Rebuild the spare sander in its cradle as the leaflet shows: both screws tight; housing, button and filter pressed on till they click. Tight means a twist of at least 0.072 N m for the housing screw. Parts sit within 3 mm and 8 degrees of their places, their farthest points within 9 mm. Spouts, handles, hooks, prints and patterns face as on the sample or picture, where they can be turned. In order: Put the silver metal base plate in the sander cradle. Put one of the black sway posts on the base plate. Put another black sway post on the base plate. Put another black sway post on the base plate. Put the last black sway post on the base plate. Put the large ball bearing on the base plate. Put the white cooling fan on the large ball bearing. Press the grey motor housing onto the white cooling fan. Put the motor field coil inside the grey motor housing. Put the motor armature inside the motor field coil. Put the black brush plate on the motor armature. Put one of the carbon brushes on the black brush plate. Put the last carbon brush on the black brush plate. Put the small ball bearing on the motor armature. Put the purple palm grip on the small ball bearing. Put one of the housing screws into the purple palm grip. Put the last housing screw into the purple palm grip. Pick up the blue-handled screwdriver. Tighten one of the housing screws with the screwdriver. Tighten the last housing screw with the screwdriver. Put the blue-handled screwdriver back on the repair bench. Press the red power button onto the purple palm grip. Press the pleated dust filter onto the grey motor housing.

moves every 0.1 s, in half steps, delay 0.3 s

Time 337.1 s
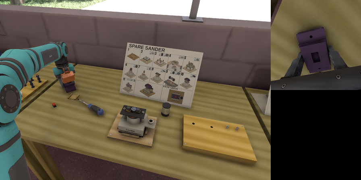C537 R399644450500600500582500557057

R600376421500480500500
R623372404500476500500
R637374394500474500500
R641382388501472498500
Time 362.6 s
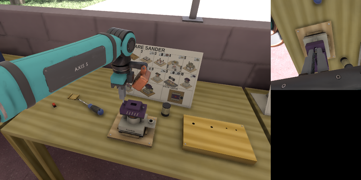C537 R491605374500600500525500597008

hold
R500498498
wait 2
R501500496
R502504493502500500500
R502506491
R502508491504500499500
R500510494
R499512496
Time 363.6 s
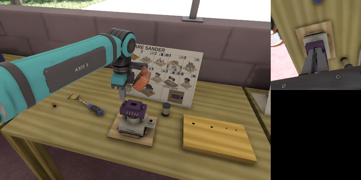C537 R491605374500600501525499597008

R500510498
R500508500
R500504498
R500502498
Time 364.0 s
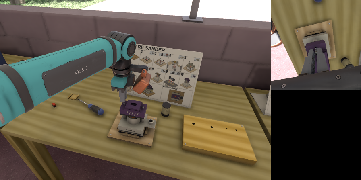C537 R491607373500600502525498597008

hold
hold
R500504498
R498508499
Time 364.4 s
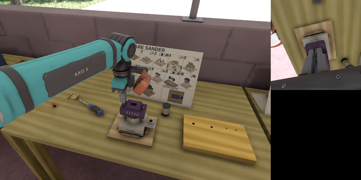C537 R492608373500600502525498597008

R498518499
R498526499
R500526498
R500522498
hold
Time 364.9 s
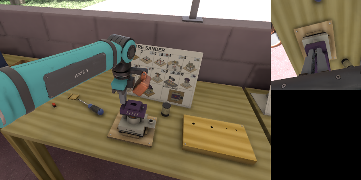C537 R491610373500600502525498597008

hold
hold
R500504498500500500510
R500504498500500500509
hold
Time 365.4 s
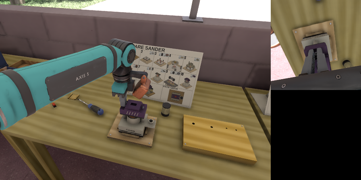C537 R491613373500600502525498597008

hold
R500496498
R498486499
R498474500
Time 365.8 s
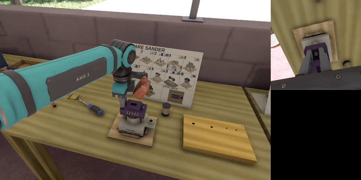C537 R492614373500600502525498597017

R489456505500502500500
R478446512500506500500
R457460525500514500500
R435488538498520501500
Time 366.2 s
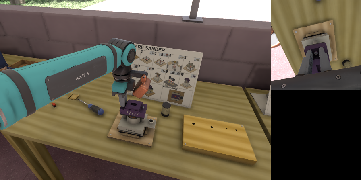C537 R491612373500600502525498597017

R413530551498528501500
R398564561498532501539
R388590567501536502500
R385604568501536502500
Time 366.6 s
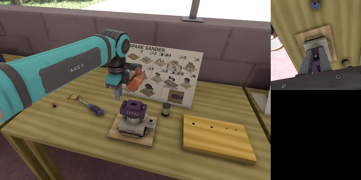C537 R485607377501600501532499595017

R393604563501534502500
R403598556499530503500
R427578541499522503500
R449554528501516502500
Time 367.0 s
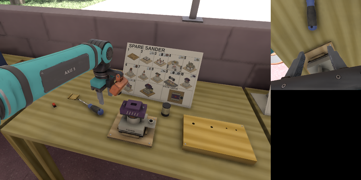C537 R468621388501600500549499587056

R471530515
hold
hold
R499500498500500500500
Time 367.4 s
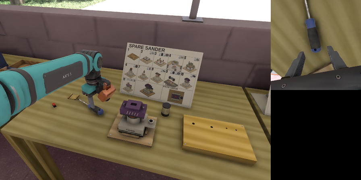C537 R457633394500600500559500581056

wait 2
R500508497
R502520496
R502524496
R502526496
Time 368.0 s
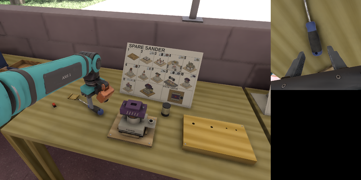C537 R456634395500600500560500580056

R500528497
R499536498
R499542498
R499544498
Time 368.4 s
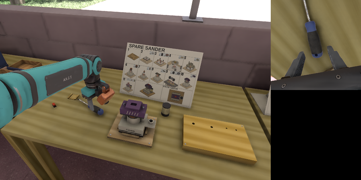C537 R456637395500600500560500580056

R500538497
R500526497
R500516497
hold
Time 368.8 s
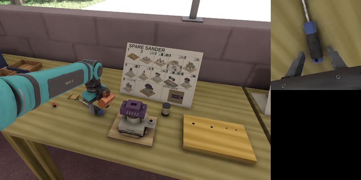C537 R456644395500600500560500580056

hold
R499498498500500500460
R499496498500500500460
R499496498500500500460
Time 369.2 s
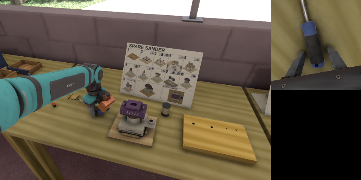C537 R456648395500600500560500580056

R500498500500500500465
hold
hold
R500498497
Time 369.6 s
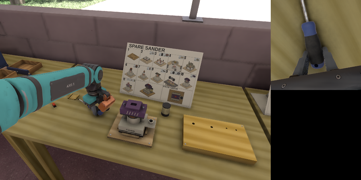C537 R456648395500600500560500580033

hold
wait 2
R499486498500500500508
R502470499
R513440500502496499500
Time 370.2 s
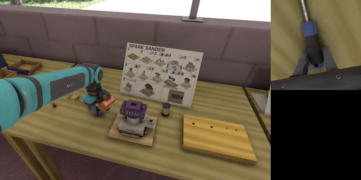C537 R456648395500600500560500580032

R531414502504488499500
R565392507509476498500
R598382513512462496500
R630378518516448494500
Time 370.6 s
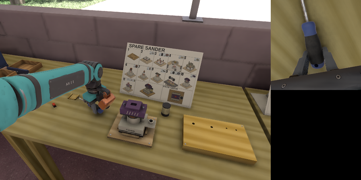C537 R457643395500600500559500581033

R655382521517440490500
R668396523519434488500
R675416522519432484500
R676444524520432482500
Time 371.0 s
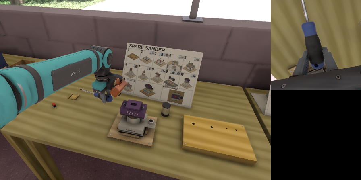C537 R472625397501600506541494591033

R677468526520432480500
R677484524520434478500
R676494525518434478500
R676498524516434475500
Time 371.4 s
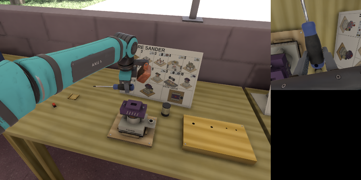C537 R499612401504598517505482598033

R676498526517434473500
R676498525517434470500
R676496525517436468500
R676496524515436467500
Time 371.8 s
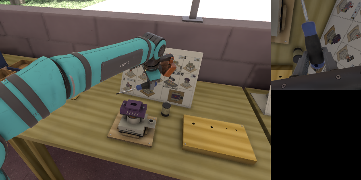C537 R526611405507596529468475591033

R676496525515438467500
R676498526514438465500
R674496525516440462500
R668496525514442460500
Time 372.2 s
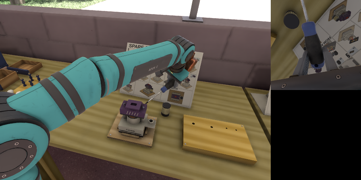C537 R554611409510591540435476572033

R660496522513446462500
R637504520511454466500
R609514516509464472500
R570534510506476481500
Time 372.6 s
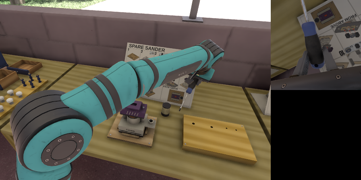C537 R581611413512586550412487545033

R539550504
R517554501501494496500
R503546497
R495522489498500499500
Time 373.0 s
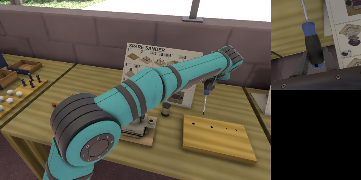C537 R598614416514581557403498526033

R490500478494500500500
R488480468488500503500
R488464462481500505500
R486452452473500507500
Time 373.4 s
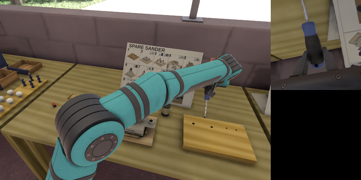C537 R600621415514581557403500525033

R483444440465500509508
R480440431461500510500
R479442425459500510500
R478448421459500510508
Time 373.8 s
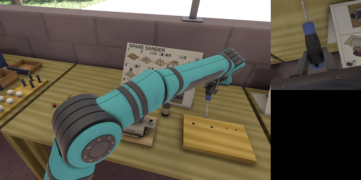C537 R598616409512587548403500524033

R477454417459500510500
R476460413459500510500
R476466413459500510500
R478474421463500509500
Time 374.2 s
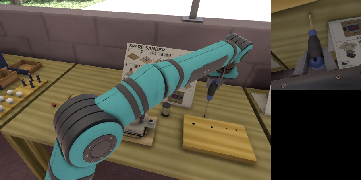C537 R595608398507595529403500524032

R479482433469500508500
R485488448477500506500
R489490464484500504500
R493484481
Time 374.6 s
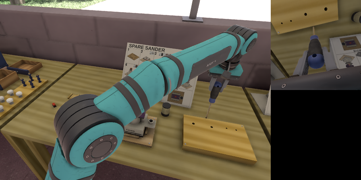C537 R592603385502600509403500524032

R497476497
R498458509
R500446516498500500500
R500446516
